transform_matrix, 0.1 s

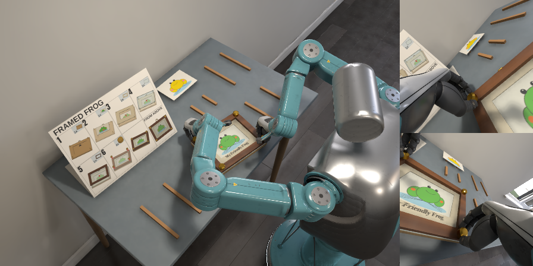R 411 -9 47, 0 -1 -100, 80 -60 0, 14, tips 8 31 123, 24 59 125, 7 62 125. L 613 167 50, 0 1 -100, -98 19 1, 15, tips 20 -32 124, 23 -65 125, 5 -59 123. Base. Camera 43 808 1234, 39 -46 -80, -77 -64 -1
right matrix: 0.597 0.802 -0.004 0.411 0.802 -0.597 -0.008 -0.009 -0.009 0.001 -1.000 0.047; gripper: 0.014; thumb: 0.008 0.031 0.123; index: 0.024 0.059 0.125; middle: 0.007 0.062 0.125
left matrix: -0.191 -0.982 -0.005 0.613 -0.981 0.191 0.006 0.167 -0.005 0.006 -1.000 0.050; gripper: 0.015; thumb: 0.020 -0.032 0.124; index: 0.023 -0.065 0.125; middle: 0.005 -0.059 0.123
base: 0.000 0.000 0.000

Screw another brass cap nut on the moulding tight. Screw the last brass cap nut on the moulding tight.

right matrix: 0.645 0.765 -0.001 0.411 0.765 -0.645 -0.006 -0.010 -0.005 0.003 -1.000 0.048; gripper: 0.000; thumb: 0.021 0.057 0.113; index: 0.021 0.047 0.120; middle: 0.006 0.047 0.119
left matrix: -0.260 -0.966 -0.002 0.613 -0.966 0.260 0.004 0.166 -0.003 0.003 -1.000 0.050; gripper: 0.000; thumb: 0.016 -0.058 0.113; index: 0.021 -0.049 0.120; middle: 0.005 -0.051 0.119
